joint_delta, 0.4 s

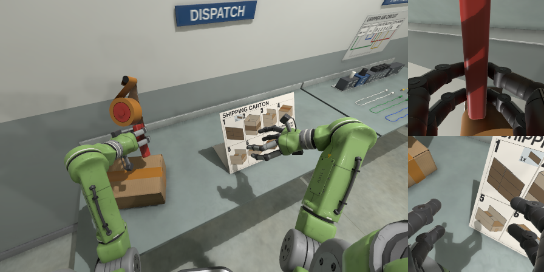R joints 33 -28 89 70 110 -141 92, 494 -230 249, 51 60 -62, 76 -65 0, 81, tips 19 -48 147, 18 49 147, -18 48 146, -18 -49 146. L joints 14 -4 27 123 58 -106 -54, 579 215 236, 86 -21 -47, 9 96 -27, 15, tips 19 15 146, 18 -17 145, -18 -15 146, -18 16 147. Torso joints 693. Base. Camera 114 -4 691, 70 -5 -72, -7 -100 0

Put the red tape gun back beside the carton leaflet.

R501492505507503498502499t500499500i500500500m500500500r500500500 L505495501508505500495485t500476488i499531484m499531483r499465480 B562420464
